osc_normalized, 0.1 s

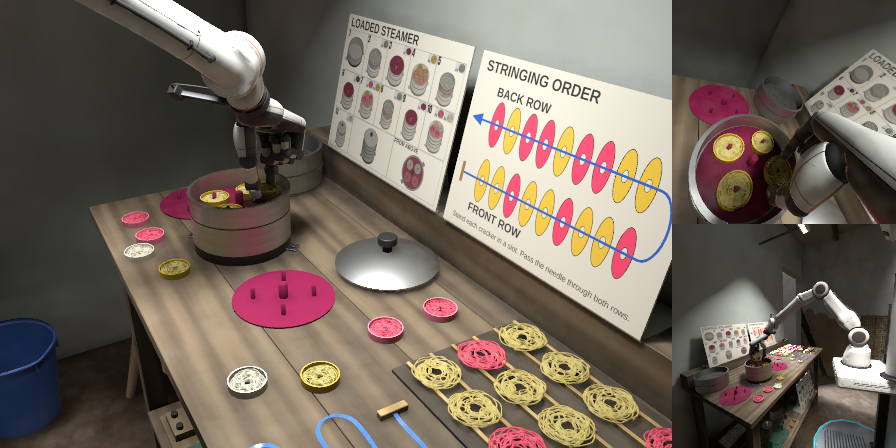R 731 35 130, 0 0 -100, 84 54 0, 31, tips 22 31 177, 22 102 178, 9 64 89, -15 61 79, -31 59 72. Base. Camera 97 -898 613, 59 67 -45, 75 -66 -1

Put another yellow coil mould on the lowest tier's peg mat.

[-0.002, -0.005, -0.013, 0.000, 0.000, 0.000, 0.77, 0.000, 0.000, 0.000, 0.000, 0.000, 0.000, 0.000, 0.000, 0.000, 0.000, 0.000, 0.000, 0.000, 0.000, 0.000, 0.000, 0.000, 0.000]
